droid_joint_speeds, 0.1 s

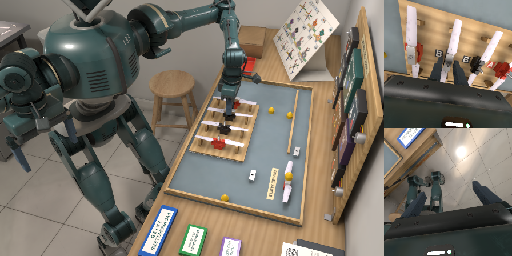R joints 131 78 -96 131 -60 110 -125, 280 -302 1059, 0 0 -100, 4 -100 0, 110. L joints 78 83 -89 130 82 -83 73, 317 328 841, -1 0 -100, 43 -90 0, 25. Torso joints 329. Base. Camera 910 -468 1589, -54 54 -65, 73 69 -3

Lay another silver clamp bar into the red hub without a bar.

[-0.01, -0.01, -0.01, -0.02, -0.01, -0.01, -0.01, 0.00, 0.15, -0.34, 0.16, -0.17, 0.21, -0.27, -0.19, 0.78, 0.000, 0.000, 0.000, 0.00]
